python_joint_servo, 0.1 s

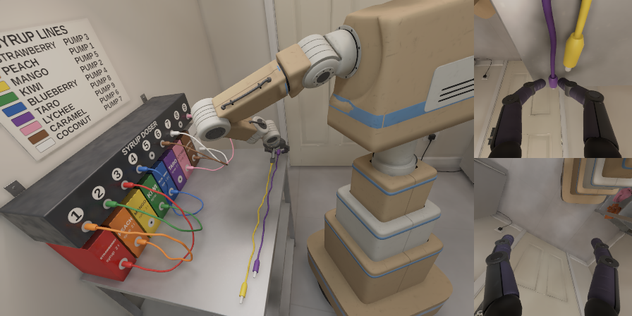R joints -14 138 25 136 -55 32 73, 271 -345 285, 0 0 -100, 0 100 0, 126, tips 0 -74 146, 0 74 147. L joints 32 76 -87 126 -2 -33 -23, 310 300 19, 52 -29 -80, 48 88 0, 19, tips 0 16 146, 0 -20 146. Torso joints 539. Base. Camera -477 569 609, 82 -8 -57, -25 -94 -22
right.servo_j([-0.250, 2.409, 0.435, 2.365, -0.960, 0.557, 1.279])
right.gripper.move(0.126)
right.move_thumb(0.000, -0.074, 0.146)
right.move_index(0.000, 0.074, 0.147)
left.servo_j([0.560, 1.321, -1.512, 2.198, -0.036, -0.585, -0.403])
left.gripper.move(0.019)
left.move_thumb(0.000, 0.016, 0.146)
left.move_index(0.000, -0.020, 0.146)
torso.move(0.539)
base.move(0.000, 0.000, 0.000)

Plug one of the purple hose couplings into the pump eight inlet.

left.servo_j([0.551, 1.312, -1.515, 2.184, -0.022, -0.581, -0.415])
left.gripper.move(0.010)
left.move_thumb(0.000, 0.010, 0.146)
left.move_index(0.000, -0.015, 0.146)
